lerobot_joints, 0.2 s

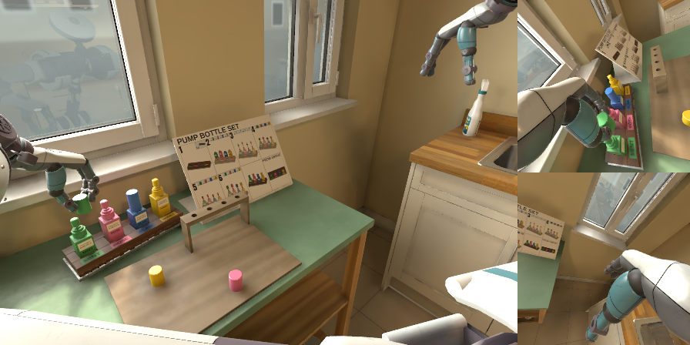R joints 127 52 -53 104 -105 105 -136, 706 -281 1320, 0 0 -100, 100 0 0, 119, tips 21 -14 152, 30 130 154, 6 130 155. L joints 139 75 -105 66 121 -66 -46, 751 693 1060, 4 -3 -100, -85 52 -5, 23, tips 22 -35 152, 34 -80 154, 8 -77 153. Torso joints 396. Base. Camera 36 400 1455, 86 -21 -46, -24 -97 -2
{"right_j1.pos": 127.0, "right_j2.pos": 52.5, "right_j3.pos": -53.3, "right_j4.pos": 104.2, "right_j5.pos": -105.0, "right_j6.pos": 105.4, "right_j7.pos": -136.3, "right_grip.pos": 100, "right_thumb_x.pos": 21.3, "right_thumb_y.pos": -13.6, "right_thumb_z.pos": 151.9, "right_index_x.pos": 30.0, "right_index_y.pos": 129.6, "right_index_z.pos": 153.6, "right_middle_x.pos": 5.7, "right_middle_y.pos": 130.3, "right_middle_z.pos": 154.5, "left_j1.pos": 138.7, "left_j2.pos": 75.5, "left_j3.pos": -104.7, "left_j4.pos": 65.9, "left_j5.pos": 120.8, "left_j6.pos": -65.8, "left_j7.pos": -46.1, "left_grip.pos": 20, "left_thumb_x.pos": 21.6, "left_thumb_y.pos": -35.0, "left_thumb_z.pos": 152.5, "left_index_x.pos": 33.7, "left_index_y.pos": -80.1, "left_index_z.pos": 154.1, "left_middle_x.pos": 8.0, "left_middle_y.pos": -77.4, "left_middle_z.pos": 153.4, "t1.pos": 396.2, "forward.pos": 0.0, "left.pos": 0.0, "turn_left.pos": 0.0}

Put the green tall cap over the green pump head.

{"right_j1.pos": 127.0, "right_j2.pos": 52.5, "right_j3.pos": -53.3, "right_j4.pos": 104.2, "right_j5.pos": -104.9, "right_j6.pos": 105.4, "right_j7.pos": -136.2, "right_grip.pos": 100, "right_thumb_x.pos": 21.2, "right_thumb_y.pos": -13.5, "right_thumb_z.pos": 151.9, "right_index_x.pos": 30.0, "right_index_y.pos": 129.5, "right_index_z.pos": 153.6, "right_middle_x.pos": 5.7, "right_middle_y.pos": 130.2, "right_middle_z.pos": 154.5, "left_j1.pos": 137.0, "left_j2.pos": 74.1, "left_j3.pos": -103.8, "left_j4.pos": 60.9, "left_j5.pos": 121.0, "left_j6.pos": -66.0, "left_j7.pos": -47.9, "left_grip.pos": 7, "left_thumb_x.pos": 24.3, "left_thumb_y.pos": -61.2, "left_thumb_z.pos": 144.0, "left_index_x.pos": 31.6, "left_index_y.pos": -66.3, "left_index_z.pos": 150.0, "left_middle_x.pos": 7.7, "left_middle_y.pos": -65.3, "left_middle_z.pos": 148.6, "t1.pos": 396.2, "forward.pos": 0.0, "left.pos": 0.0, "turn_left.pos": 0.0}
